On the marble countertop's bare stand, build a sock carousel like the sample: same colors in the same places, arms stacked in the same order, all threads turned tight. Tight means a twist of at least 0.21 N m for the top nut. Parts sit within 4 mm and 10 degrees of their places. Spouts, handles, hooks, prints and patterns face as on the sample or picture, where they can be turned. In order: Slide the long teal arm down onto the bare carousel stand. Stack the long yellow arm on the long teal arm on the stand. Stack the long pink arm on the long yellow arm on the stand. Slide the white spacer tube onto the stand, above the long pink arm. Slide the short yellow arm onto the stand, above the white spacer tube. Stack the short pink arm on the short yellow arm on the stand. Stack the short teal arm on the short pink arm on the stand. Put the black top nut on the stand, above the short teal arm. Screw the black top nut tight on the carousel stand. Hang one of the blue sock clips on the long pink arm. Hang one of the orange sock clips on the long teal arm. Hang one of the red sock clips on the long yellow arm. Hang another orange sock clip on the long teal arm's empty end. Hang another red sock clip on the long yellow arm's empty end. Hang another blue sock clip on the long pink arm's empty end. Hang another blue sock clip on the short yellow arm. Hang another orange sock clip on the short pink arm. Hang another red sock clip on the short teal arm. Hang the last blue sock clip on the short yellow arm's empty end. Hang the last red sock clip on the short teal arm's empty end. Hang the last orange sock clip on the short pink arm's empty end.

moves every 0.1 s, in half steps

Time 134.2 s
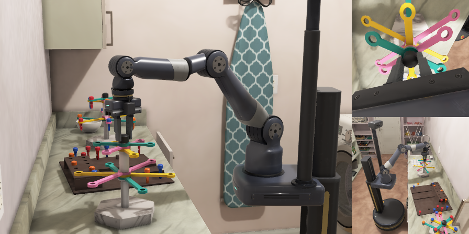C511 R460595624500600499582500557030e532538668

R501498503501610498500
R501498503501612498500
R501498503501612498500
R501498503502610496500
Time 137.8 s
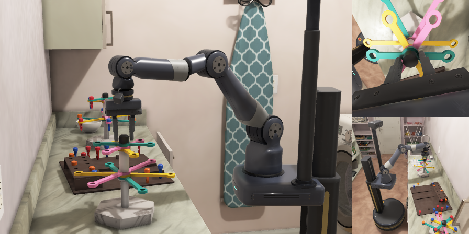C511 R460595624501600500406501465038e532538668

R501498503497390501500
R503496503498390499500
R503498503500390500500
R502498501499390502500
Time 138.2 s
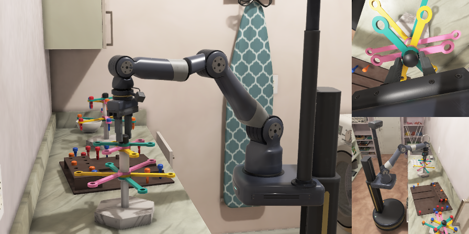C511 R460595624501600500463500407038e532538668

R502498501499390502500
R503498503499390502500
R503498503499392502500
R503498503500392500500
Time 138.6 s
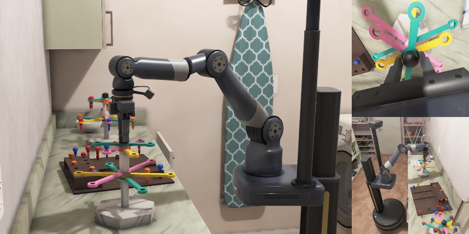C511 R460595624500600500544500410038e532538668

R501498503500390500500
R501498503499390502500
R503498503499390502500
R503498503500390500500
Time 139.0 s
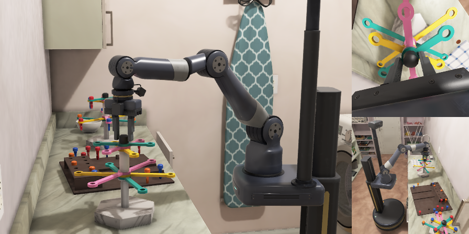C511 R460595624500600500596500473038e532538668

R502498501500390500500
R502498501499390502500
R503498503497390501500
R503498503500392500500
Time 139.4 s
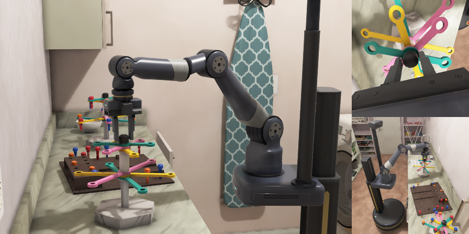C511 R460595624501600500584500553038e532538668

R501498503499392502500
R502498501499390502500
R503498503499390502500
R503498503500388500500
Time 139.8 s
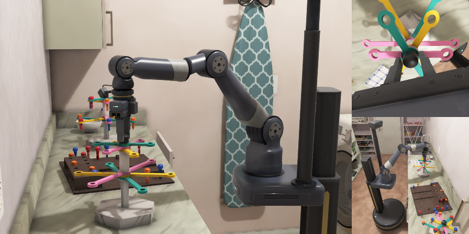C511 R460595624500600500518500598038e532538668

R503498503500396500500
R502498501497436501500
hold
R503498503500498500500
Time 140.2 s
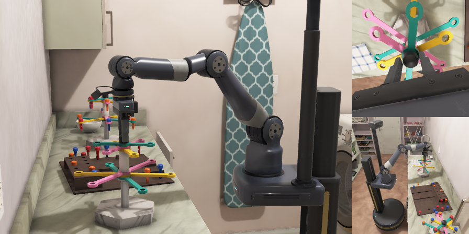C511 R460595624500600499469501595038e532538668

hold
R501498503500500500461
hold
hold
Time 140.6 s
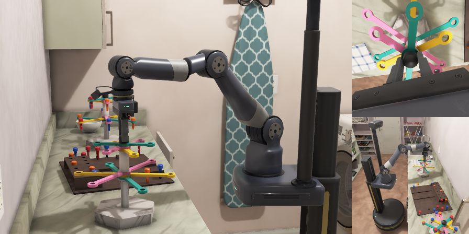C511 R460595624501600500469500595031e532538668

R503498503
R503498503500508500500
R503498503500546500500
R503498503500588500500
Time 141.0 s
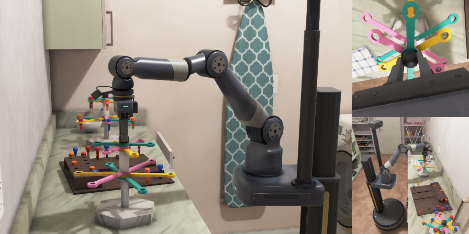C511 R460595624500600500483500599030e532538668

R503498503501606498500
R503498503501610498500
R503498503501610498500
R503498503503610499500
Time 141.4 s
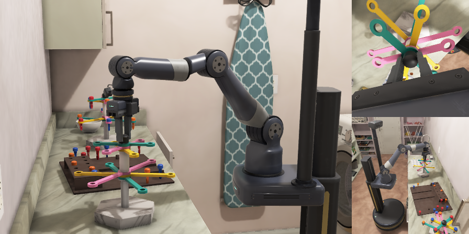C511 R460595624500600499561500580030e532538668

R503498503501610498500
R504498502501610498500
R502498501501610498500
R502498501502612496500
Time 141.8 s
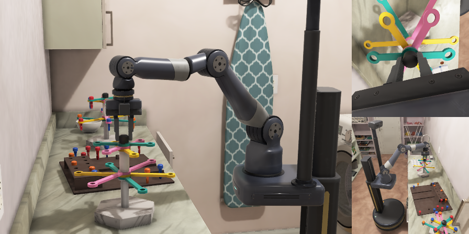C511 R460595624499600500600501509030e532537668

R501498503502612496500
R501498503499610497500
R501498503498608499500
R501498503499610497500
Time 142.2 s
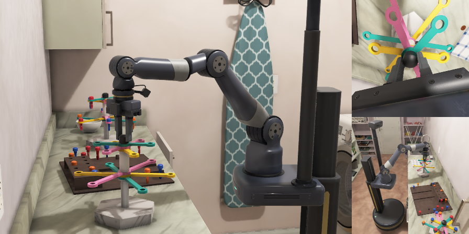C511 R460595624500600500573500432030e532538668

R501498503499610497500
R501498503499610497500
R501498503500610500500
R501498503500612500500
